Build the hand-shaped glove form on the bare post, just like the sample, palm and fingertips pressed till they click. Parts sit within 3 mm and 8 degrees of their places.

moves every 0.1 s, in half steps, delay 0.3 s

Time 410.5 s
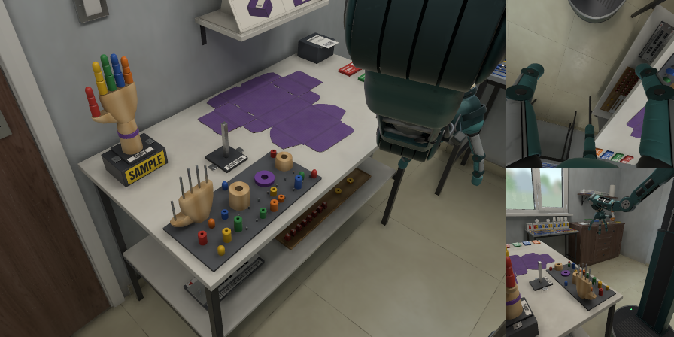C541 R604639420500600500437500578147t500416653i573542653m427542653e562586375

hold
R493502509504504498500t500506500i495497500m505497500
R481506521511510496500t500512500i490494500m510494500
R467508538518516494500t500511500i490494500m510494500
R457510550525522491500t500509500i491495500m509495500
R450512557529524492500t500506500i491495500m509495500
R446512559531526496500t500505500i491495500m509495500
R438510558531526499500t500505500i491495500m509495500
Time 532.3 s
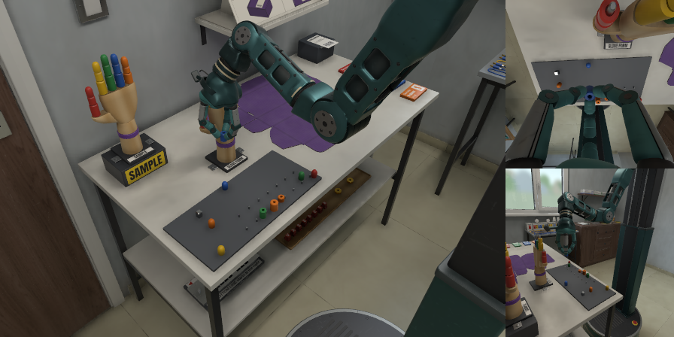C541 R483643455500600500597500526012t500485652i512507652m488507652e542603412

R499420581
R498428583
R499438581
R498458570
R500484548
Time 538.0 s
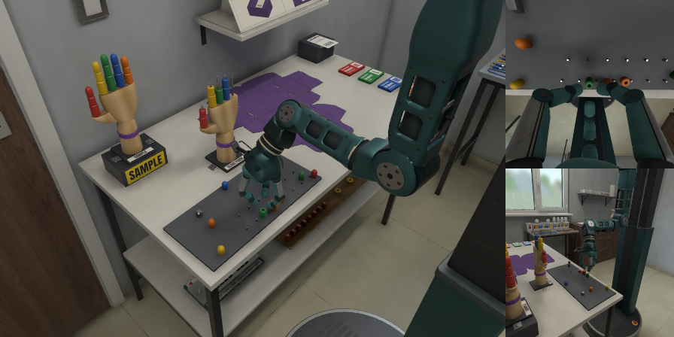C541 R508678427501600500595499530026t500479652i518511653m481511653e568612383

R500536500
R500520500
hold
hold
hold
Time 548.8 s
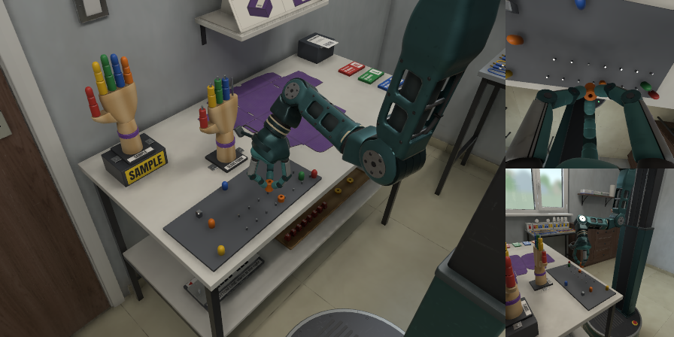C541 R511669438500600500591500542015t500485651i515509651m487507651e563612389

R473416573500528500500
R473418576500528500500
R472422577500526500500
R472424580501526498500
R471424582501526498500
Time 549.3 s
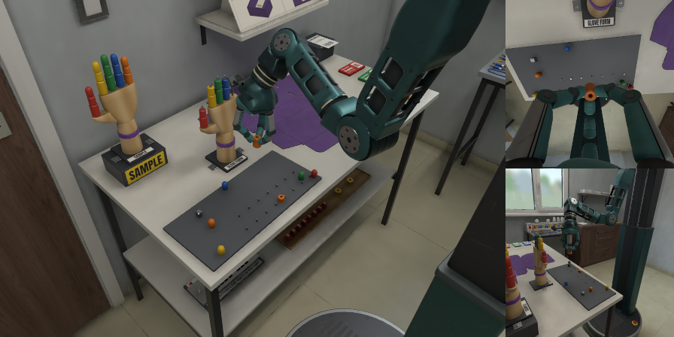C541 R503647455500600500598500518015t500485651i515509651m487507651e555609403

R469426580500528500500
R467428581500528500500
R464430581502526501500
R463436578502524501500
R467446571500522500500
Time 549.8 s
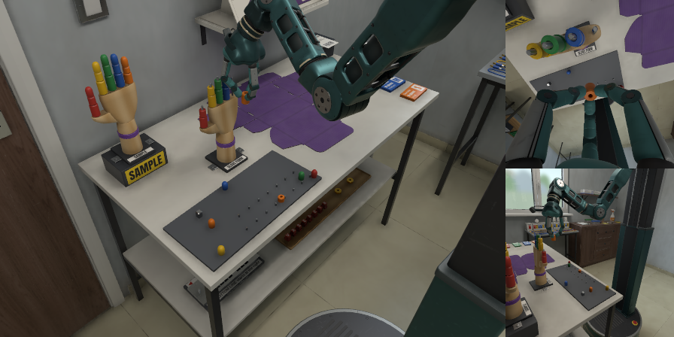C541 R496628476500600500600500494015t500485651i515509651m487507651e544600422

R473468553500518500500
R484488533503512500500
R493500515
Rt500509496i485491491m513493493
hold
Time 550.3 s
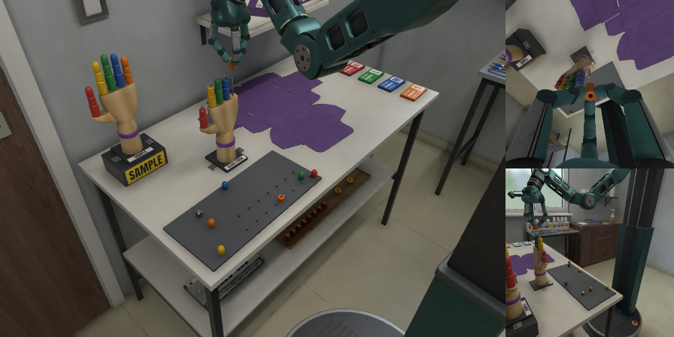C541 R488615493500600499597500475015t500485651i515509651m487507651e535586437

hold
R500514500
R498528499
R498536499
R498536499
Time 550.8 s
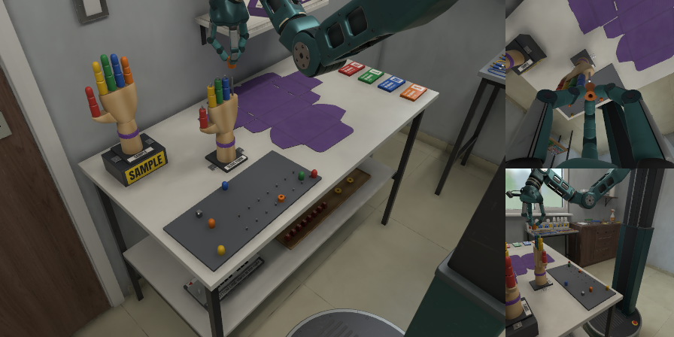C541 R487615494500600501597500474015t500484651i515508651m487507651e535585438

R500544500
R501552498
R500556500
R500556500499500502500
R500542500
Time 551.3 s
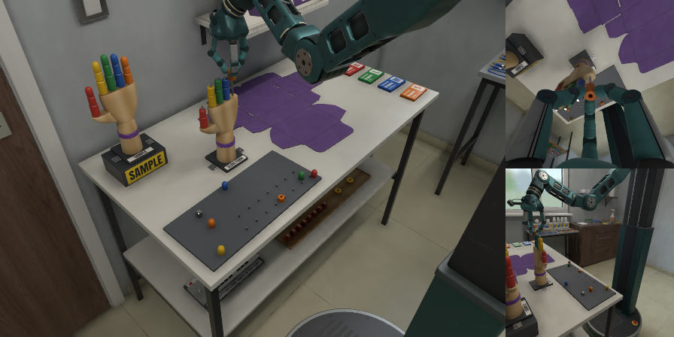C541 R487625494500600500597500474015t500484651i515508651m487507651e536587436

R500524500
hold
Ri486490491
Ri486490491
Ri486490492
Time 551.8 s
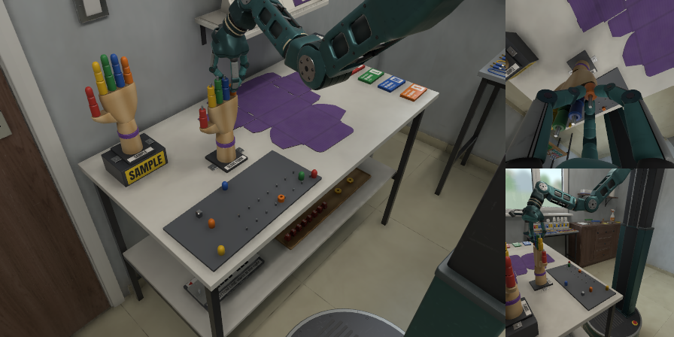C541 R487635494500600500597500474015t500485651i515508651m487507651e537589434

Rt500507497i489492494m510495495
Rt500502499i496497498m504498498
R500498500t500499500i501500500m499500500
R500496500t500499500
R500492500t500498500i501501500m499501500
R502474501m499501500
R503450502
R516424505
R533414503500498500500t500499500i501500500m498501500
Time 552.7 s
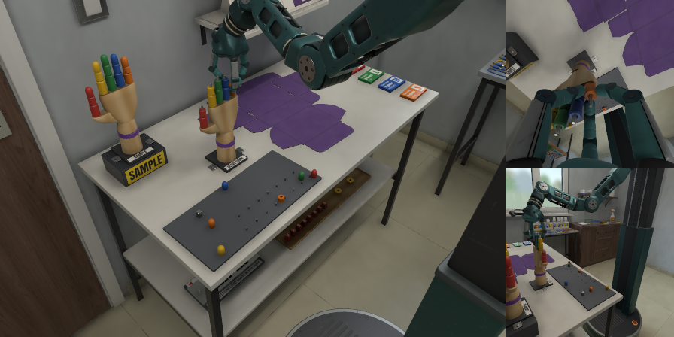C541 R487635494500600500597500474019t500482652i517510652m485508652e537589434

R559442483500490500500t500498500i501501500m497502500
R580484461498482499500t500497501
R583524441498478499500i501501501
R575544432498476499500
R565558424498476499500
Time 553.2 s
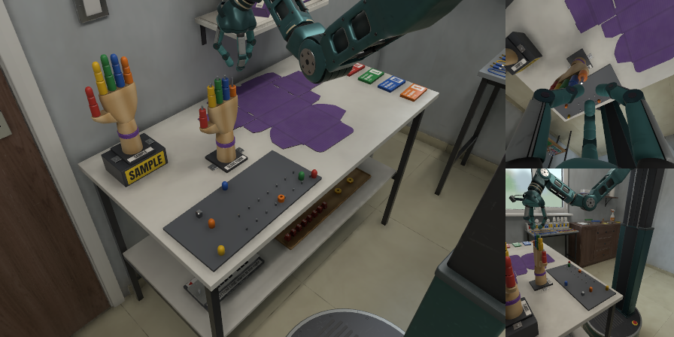C541 R493618494499600501597501477022t500480651i517510652m483510652e539588436

R557564425498476499500
R548570426498476499500
R542576428498476499500
R528582430498474499500
R515588433500474500500
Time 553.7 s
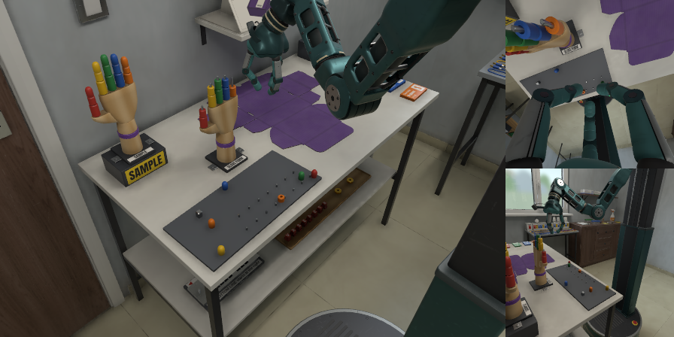C541 R512629477500600500600500497026t500478652i519511653m482511652e552602422

R507588434500474500500
R502588433500476500500
R504588431500476500500
R507588434500476500500
R509586441500478500500
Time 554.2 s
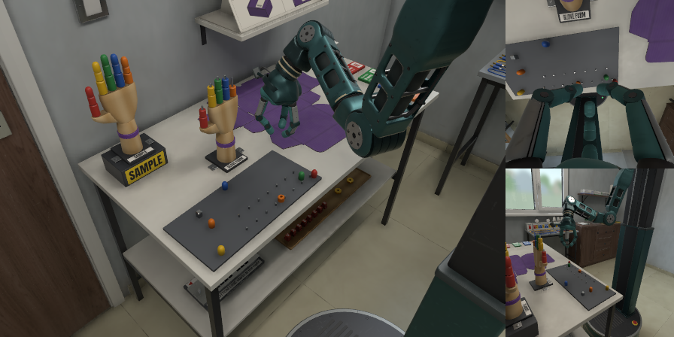C541 R518650459500600500598500519026t500478652i519511653m482511652e559609403

R506580451500482500500
R505562468500488500500
R502542484
R501522496
hold
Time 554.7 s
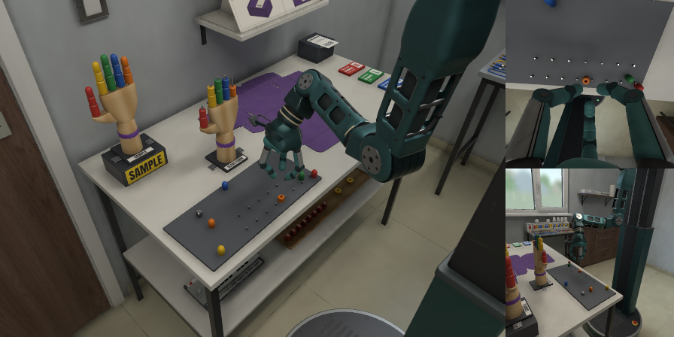C541 R520672443500600500592500538026t500478652i519511653m482511652e564612390

hold
R500498500
R500502500
R500526500
R499548502
R499554502
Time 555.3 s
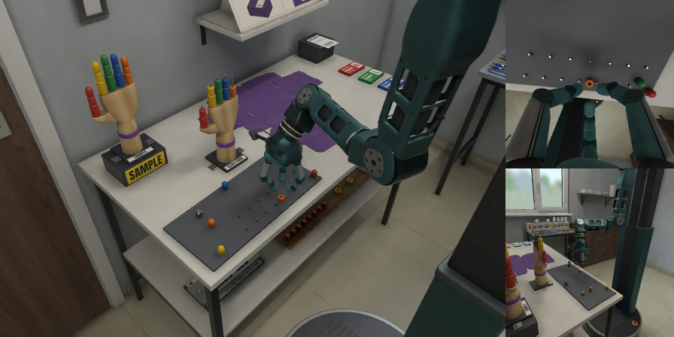C541 R520678441500600500591500540026t500478652i519511653m482511652e564612389

R500546500
R500528500
hold
hold
hold
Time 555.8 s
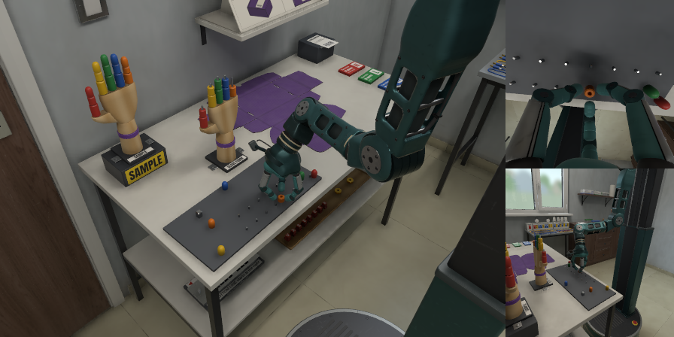C541 R520688441500600500591500540026t500478652i519511653m482511652e563611391

Rt500505500i495497500m503498501
hold
Rt500505500i495497499m504498500
Rt500502500i499499499
Rt500504498i494497497m506497497
Rt500508496i489494494m511493494
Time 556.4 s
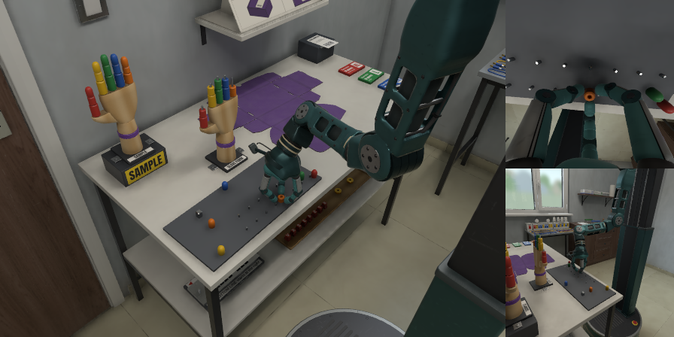C541 R520689441500600500592500540020t500482652i515509653m483510653e563611391

Rt500512494i484491491m516491491
hold
R500488503
R497466508500502500500
R488440521500506500500
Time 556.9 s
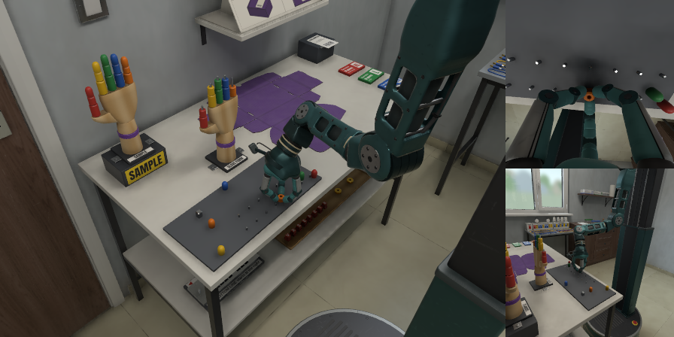C541 R520689441500600500592500540012t500485651i512507651m487508652e563611391

R477420535500512500500
R469410549500518500500
R466408555498520499500
R464408558498520499500
R464410558500520500500
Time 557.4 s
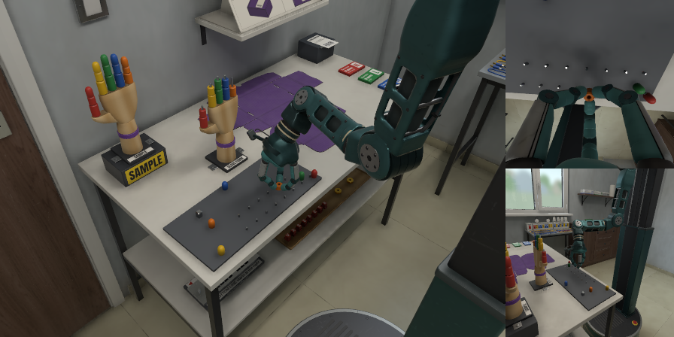C541 R518678445500600501593500536012t500486651i511507651m487508652e563611392

R465410557500522500500
R468408554500522500500
R468406554500522500500
R468406554500524500500
R468408556500524500500
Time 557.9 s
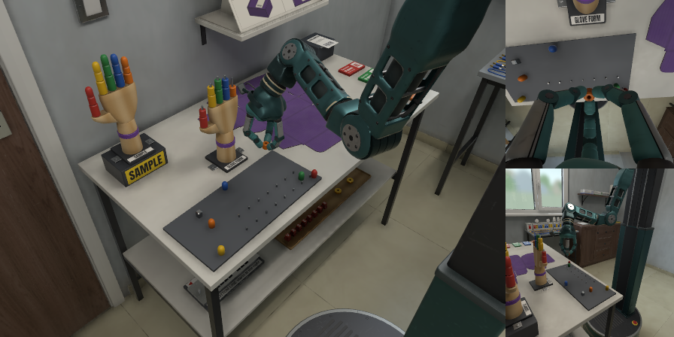C541 R509655460500600500598500519012t500486651i511507651m487508652e556608405

R466412559500522500500
R461420566500522500500
R454426571502522501500
R453438572502520501500
R452452574500518500500
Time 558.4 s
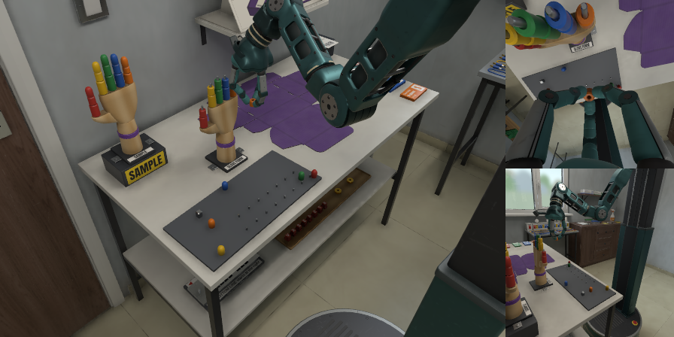C541 R501631474500600500600500498012t500486651i511507651m487508652e547601421

R461474561500514500500
R473498540502510501500
R487512520
R495510506502502501500
hold
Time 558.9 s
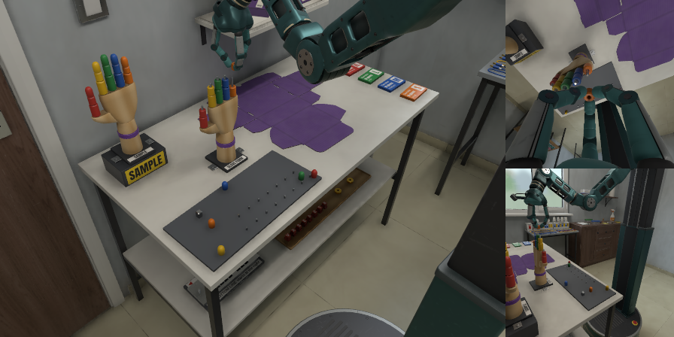C541 R489617492500600499598499481012t500486651i511507651m487508652e536586437

hold
Rm515490491
R500502500
R500512500m515490491
R502524501m514490491
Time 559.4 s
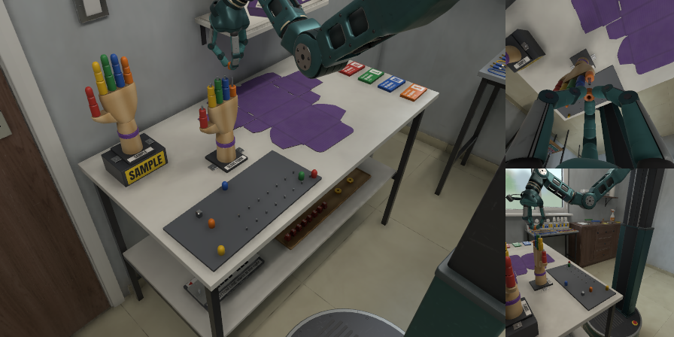C541 R487619494500600500598500479012t500486651i511507651m487508652e536585438

R502532501m514490491
R500536500m514490491
R500540500m514490492
R499542502m514490492
R499532502m514490492
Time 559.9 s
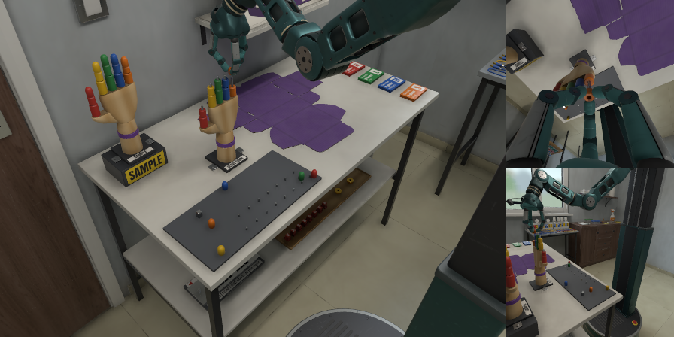C541 R487623495500600500598500479012t500486651i511507651m487508652e536586437

R500520500m514490491
Rm514490491
Rm514490491
R500500500m514490491
Rm514490491
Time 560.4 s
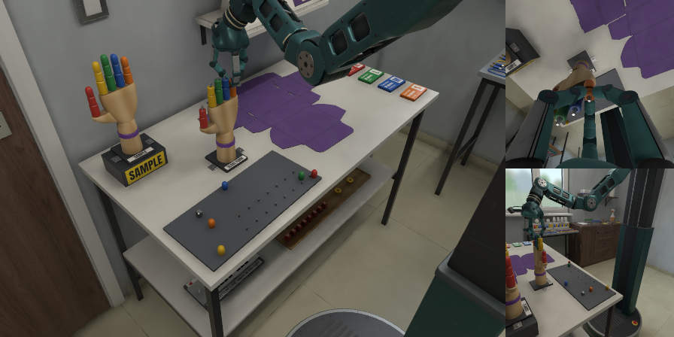C541 R487631495500600500598500479012t500486651i511507651m487508652e537588435

Rt500508496i489494494m511492494
R500498500t500503499i496498498m504497498
Rt500499500i501500500m499500500
R500496500t500499500
R500492500t500498500i501501500m499501500
R503474500500502500500t500498500i502501500m498501500
R507456501500506500500t500497500i502501500
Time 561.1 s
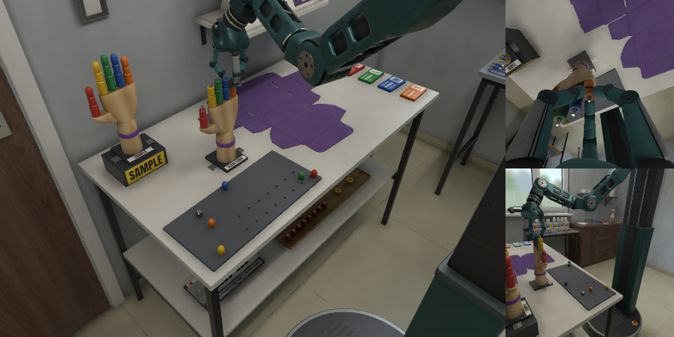C541 R487631495500600500598500479015t500484652i513507652m485508652e537588435

R523446503500518500500i503502500
R540452504500528500500t500498500i503502500m498501500
R554478500498536499500t500498500
R561508494498538499500
R566532484500538500500i501501501
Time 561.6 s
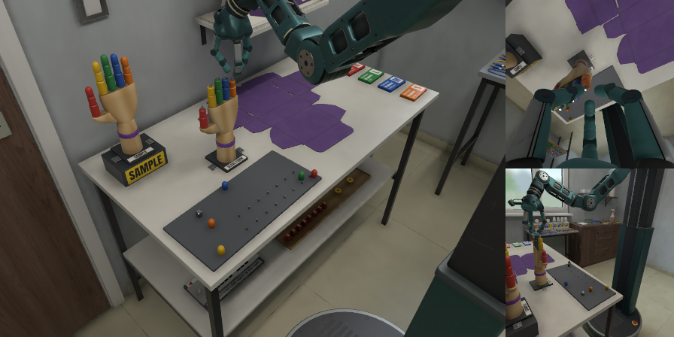C541 R490622495500600500596500471021t500481652i516509652m483510652e537588436

R574546474500536500500
R577554461500530500500
R577558451498524499500
R575562444500520497500
R570566444501516498500
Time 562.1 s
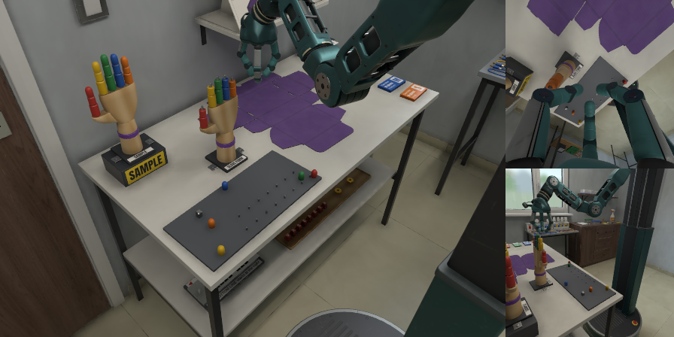C541 R507627491499600500581501442025t500479652i518510652m482510652e546596428

R567572448500514500500
R566576453498514499500
R564580461498514499500
R563584466500516500500
R561586464500516500500
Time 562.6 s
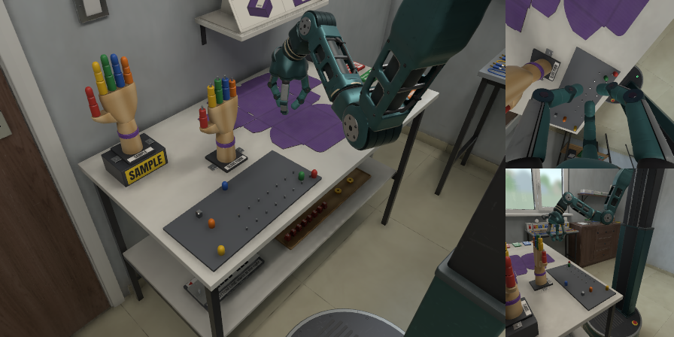C541 R526644478499600500571500430025t500479652i518511653m482510652e558608408

R558586462501514498500
R547584463501512498500
R535578469500508500500
R519562482500504500500
R508544493
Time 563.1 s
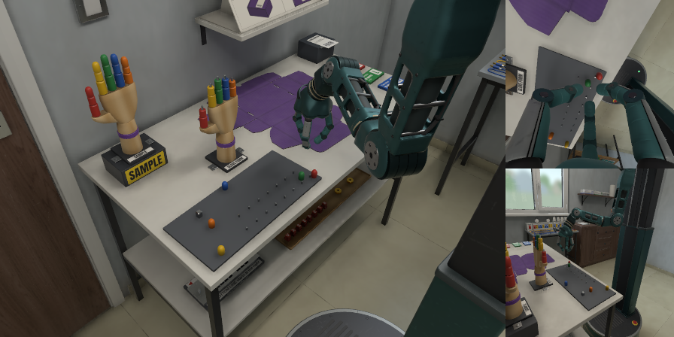C541 R541666468500600500561500421025t500479652i518511653m482510652e565611391

R503522500
hold
R500500500
hold
R500504500
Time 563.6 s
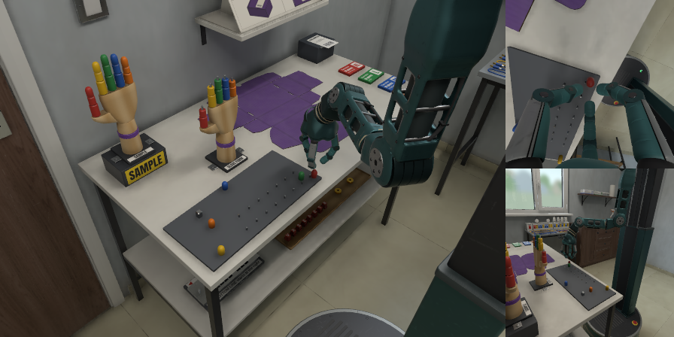C541 R545678465500600500559500419025t500479652i518511653m482510652e566612386

R502524501
R503546502
R502552501
R500544500
R501526498
